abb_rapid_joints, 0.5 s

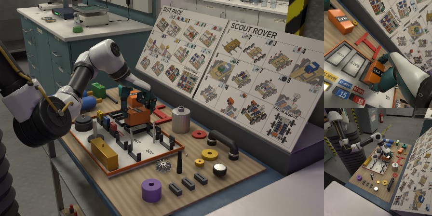R joints -3 30 109 2 -87 45, 385 -435 59, -15 -5 -99, 76 -65 -8, 69, tips 15 6 125, 24 89 125, 6 89 125, -10 43 56, -22 42 51. Torso joints 445. Base. Camera -560 -800 535, 87 26 -42, 28 -96 0
MoveAbsJ [-3.2,30.1,109.3,1.9,-86.6,45.0], vmax, fine, tool0;
g_MoveTo 68.7;
Set_thumb [15.2,5.7,124.6];
Set_index [23.8,89.3,125.5];
Set_middle [6.5,89.5,125.3];
Set_ring [-10.4,43.3,55.5];
Set_little [-21.9,41.8,50.6];
Set_torso [444.7];
Set_base [0.0,0.0,0.0];

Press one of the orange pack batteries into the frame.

MoveAbsJ [-3.2,30.0,109.0,1.9,-86.5,44.8], vmax, fine, tool0;
g_MoveTo 53.9;
Set_thumb [17.3,43.1,118.4];
Set_index [22.6,69.7,124.3];
Set_middle [5.4,69.8,122.2];
Set_ring [-10.6,43.6,55.3];
Set_little [-21.5,41.8,50.6];
Set_base [0.0,0.1,0.0];
